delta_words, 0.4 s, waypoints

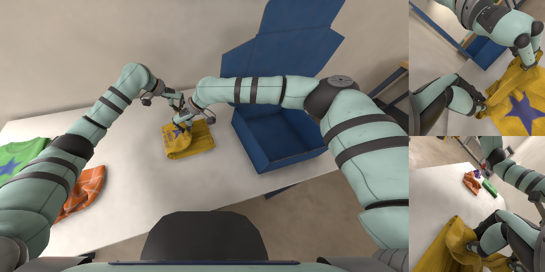R -82 434 328, 0 100 0, -100 0 -10, 1, tips 12 23 104, 17 36 103, 4 37 105. L -110 425 442, 7 100 1, -95 7 -30, 0, tips 12 -29 105, 18 -40 105, 3 -40 104. Base. Head 0 48. Camera 564, 0 82 57, 100 0 0

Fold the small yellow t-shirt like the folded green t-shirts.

R right 32 down 36 away 10 tipaway 0 close 1t505536483i497480487m501489493 L right 33 down 37 away 11 tipaway 0t506463479i495524485m502510494 B500500500
